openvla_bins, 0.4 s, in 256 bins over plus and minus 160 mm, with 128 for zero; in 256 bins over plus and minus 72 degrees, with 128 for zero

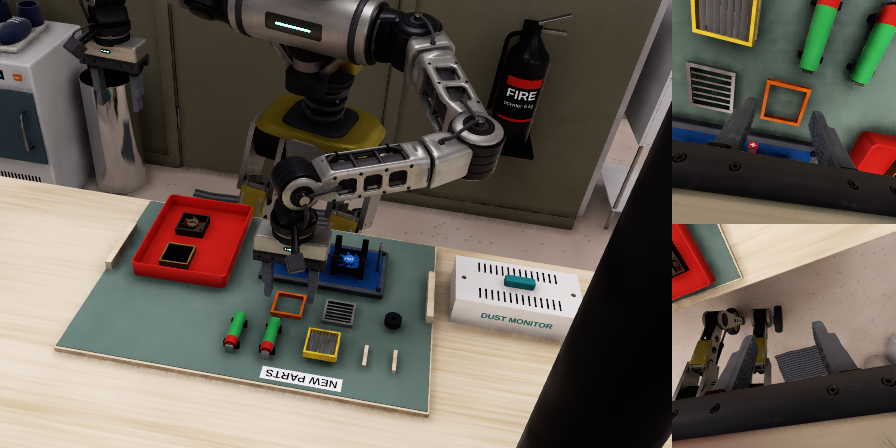R -401 -229 1195, -8 78 61, -97 -21 14, 60. L -74 107 1033, -8 79 61, -99 -16 6, 58. Camera 1614, 8 -78 -62

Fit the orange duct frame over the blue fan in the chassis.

128 128 128 128 128 128 140 127 140 138 128 128 128 135
